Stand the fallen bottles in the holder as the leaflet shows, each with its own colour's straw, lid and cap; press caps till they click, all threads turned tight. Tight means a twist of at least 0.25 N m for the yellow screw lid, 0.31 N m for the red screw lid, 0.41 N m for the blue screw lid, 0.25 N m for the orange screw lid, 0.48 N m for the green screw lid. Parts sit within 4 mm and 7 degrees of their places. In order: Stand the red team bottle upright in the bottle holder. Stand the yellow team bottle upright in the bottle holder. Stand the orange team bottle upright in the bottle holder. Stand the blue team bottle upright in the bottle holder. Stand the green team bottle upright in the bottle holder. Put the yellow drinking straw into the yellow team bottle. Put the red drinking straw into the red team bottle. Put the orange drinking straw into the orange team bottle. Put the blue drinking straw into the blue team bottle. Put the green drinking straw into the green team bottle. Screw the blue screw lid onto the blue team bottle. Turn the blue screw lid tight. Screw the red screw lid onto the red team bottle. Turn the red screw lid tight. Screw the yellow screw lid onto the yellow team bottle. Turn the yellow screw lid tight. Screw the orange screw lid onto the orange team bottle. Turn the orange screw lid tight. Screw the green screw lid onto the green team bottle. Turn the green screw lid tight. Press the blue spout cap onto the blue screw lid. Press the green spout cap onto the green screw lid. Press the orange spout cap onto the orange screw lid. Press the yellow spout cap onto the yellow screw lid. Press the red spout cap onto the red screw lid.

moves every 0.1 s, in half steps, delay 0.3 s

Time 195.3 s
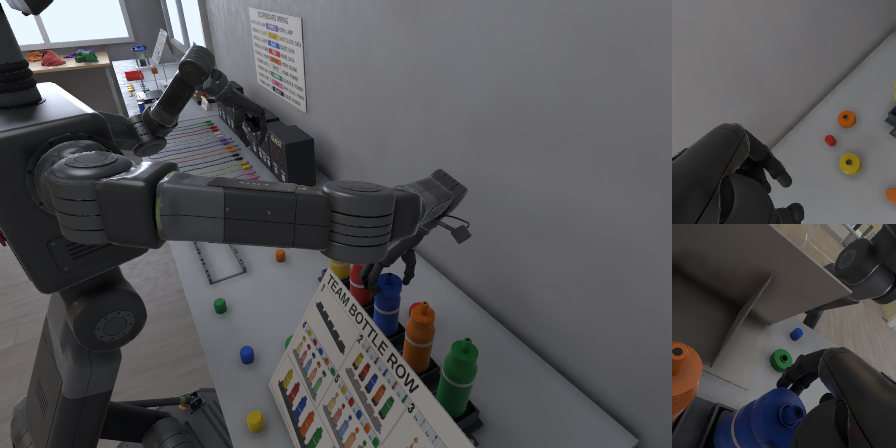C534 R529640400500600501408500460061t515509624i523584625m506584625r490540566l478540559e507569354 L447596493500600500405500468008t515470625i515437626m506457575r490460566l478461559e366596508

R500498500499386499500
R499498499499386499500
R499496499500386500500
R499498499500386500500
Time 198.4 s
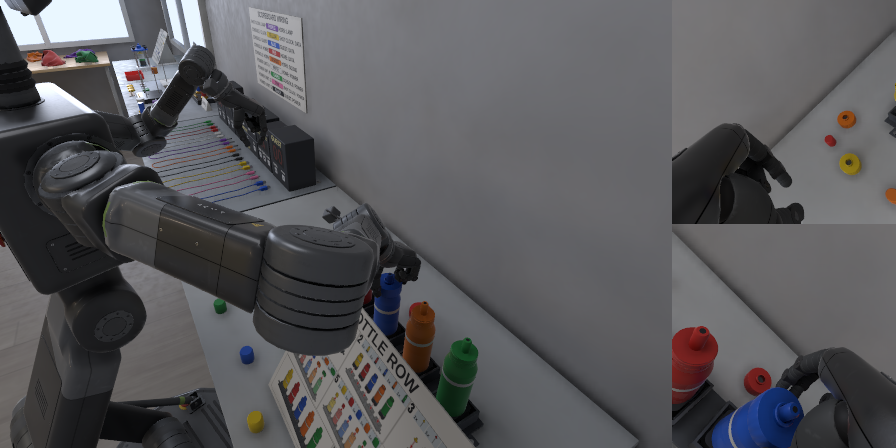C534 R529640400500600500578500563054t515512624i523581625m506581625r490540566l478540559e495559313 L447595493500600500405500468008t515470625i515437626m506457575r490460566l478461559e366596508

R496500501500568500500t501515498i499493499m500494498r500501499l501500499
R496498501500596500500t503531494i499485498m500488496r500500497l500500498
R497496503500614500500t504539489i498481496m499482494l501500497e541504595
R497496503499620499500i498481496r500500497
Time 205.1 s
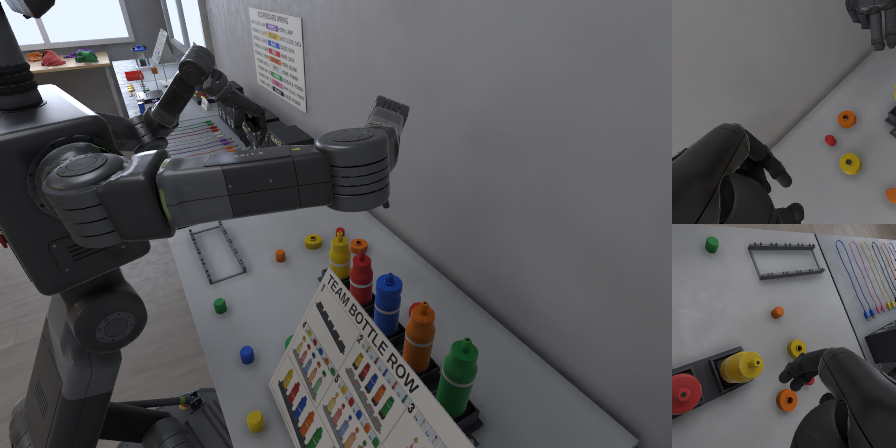C534 R520617448533594495415532543080t515499624i524594626m506594626r490540566l479539559e506556370 L447596493500600500405500468008t515470625i515437626m506457575r490460566l478461559e367597508

R591510415486424495500
R581512417484424496500
R575514422483424497500
R570518428482424499500
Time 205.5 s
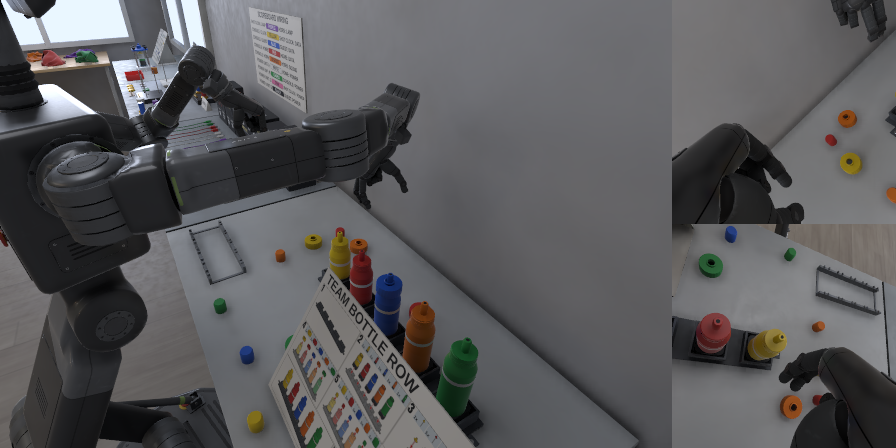C534 R533616451540592505409540493080t515499624i524594626m506594626r490540566l479539559e501556386 L446596494500600500405500468008t515470625i515437626m506457575r490460566l478461559e367597508

R564522431482422502500
R560530433482422502500
R551540436480424503500
R540552441480424503500
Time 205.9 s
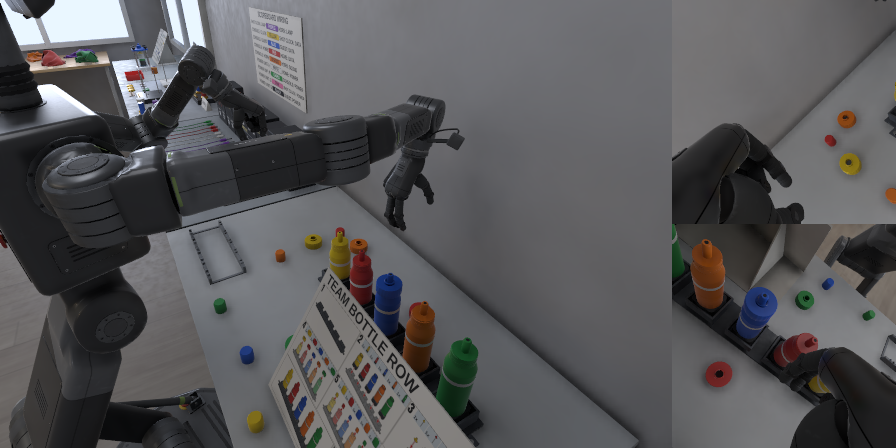C534 R548619436535592515425537445080t515499624i524594626m506594626r490540566l479539559e501558387 L446596493500600500405500468008t515470625i515437626m506457575r490460566l478461559e367597508

R525562452479424505500
R509570464479424505500
R493580476479424507500
R480582486480428506500
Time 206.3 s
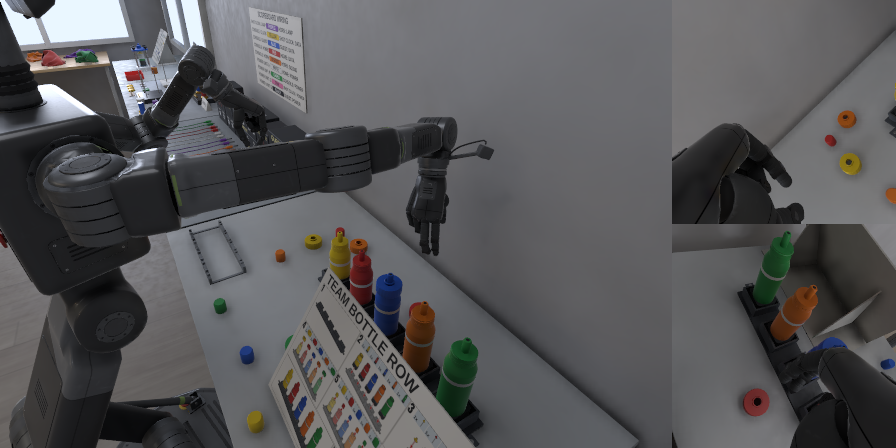C534 R559627424523596519463526411080t515499624i524594626m506594626r490540566l479539559e502561384 L446596493500600500405500468008t515470625i515437626m506457575r490460566l478461559e367597508

R474582492480428506500e503522489
R474578495480434506500e497518497
R477574498483442506500
R480570497486452506500
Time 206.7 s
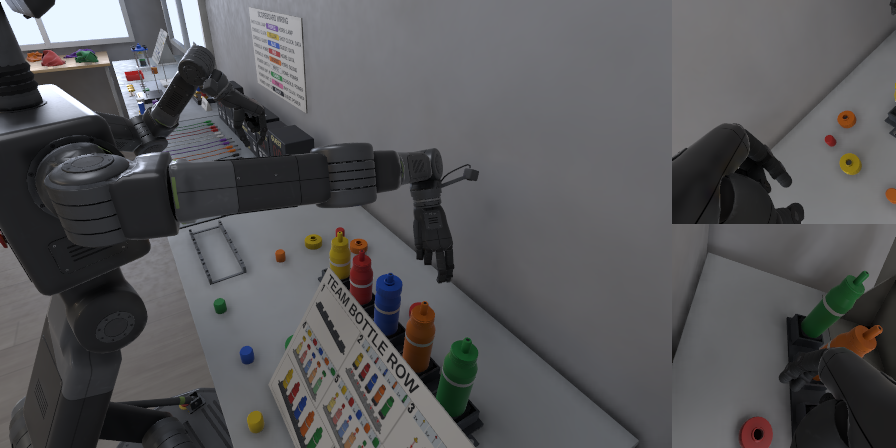C534 R558643418510599513512512401080t515499624i524594626m506594626r490540566l479539559e504566379 L447596493500600500405500468008t515470625i515437626m506457575r490460566l478461559e367597508

R487562499487458504500
R493546499492470503500
R496522499
hold
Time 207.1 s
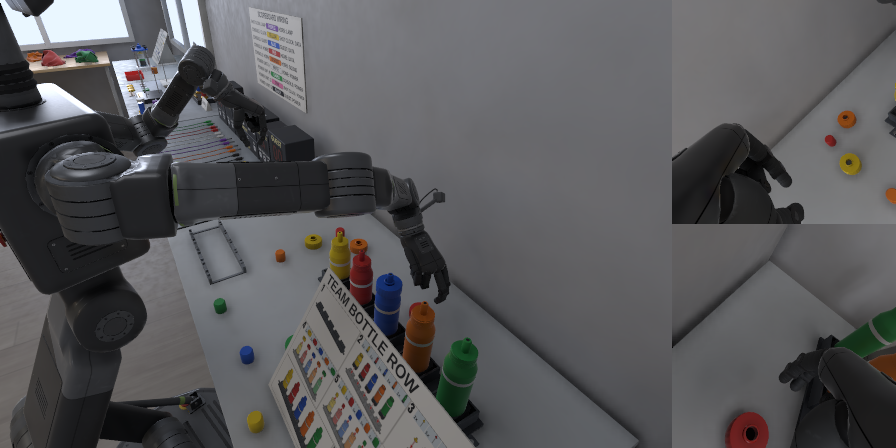C534 R554658417502600504550503414080t515499624i524594626m506594626r490540566l479539559e503571379 L447596493500600500405500468008t515470625i515437626m506457575r490460566l478461559e366597508

R499496499
hold
R497502500t500503500i500498500m500498500
R497522500t500505500i500496500m500496500
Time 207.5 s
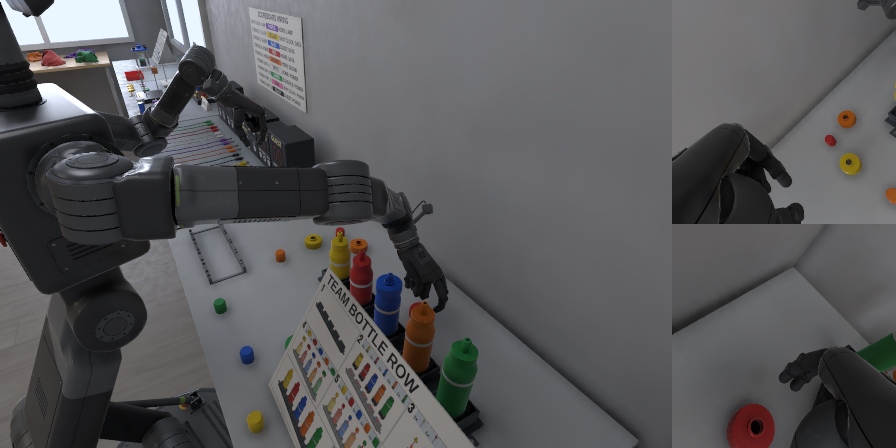C534 R553665417500600500561500421080t515499624i524594626m506594626r490540566l479539559e503574380 L447596493500600500405500468008t515470625i515437626m506457575r490460566l478461559e366597508

R499544501499498499500t500505500i500496500m500495500
R499556499t500505500i500496500m500495500
R499550499t500505500i500496500m500495500
R499542499t500505500i500496500m500495500
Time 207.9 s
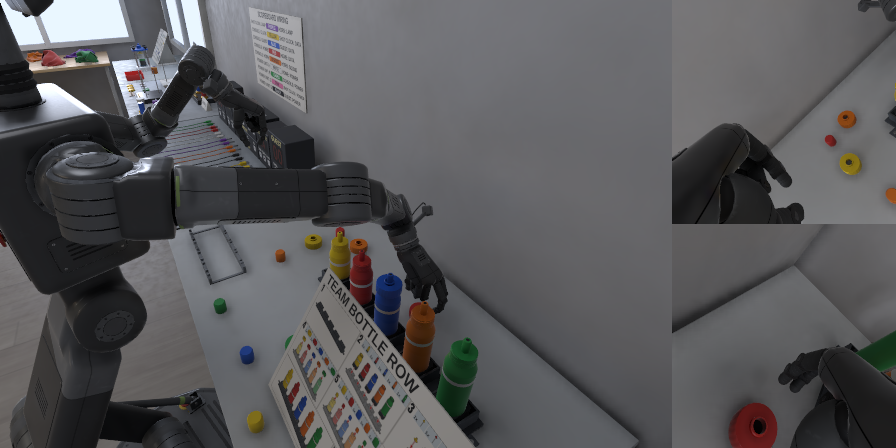C534 R553667417500600500561500421074t515503624i524591626m506591626r490540566l479539559e502575380 L446595493500600500405500468008t515470625i515437626m506457575r490460566l478461559e366597508

R497534500t500505500i500496500m500495500
R499520499t500504500i500495500m500495500
R497506500t500504500i500495500m500495500
Rt500504500i500495500m500494500
